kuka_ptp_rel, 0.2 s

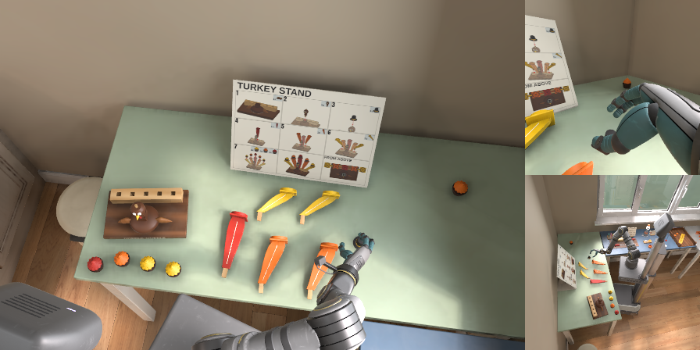R joints 55 54 22 121 -31 -51 37, 509 -143 90, 61 41 -68, 70 -68 22, 43, tips 13 12 104, 18 67 105, 3 68 105. Torso joints 586. Base. Camera -3 -155 1474, 38 21 -90, 43 -90 -2

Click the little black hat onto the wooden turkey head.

PTP_REL {A1 2.90, A2 2.49, A3 0.15, A4 -1.92, A5 0.30, A6 1.29, A7 5.36}
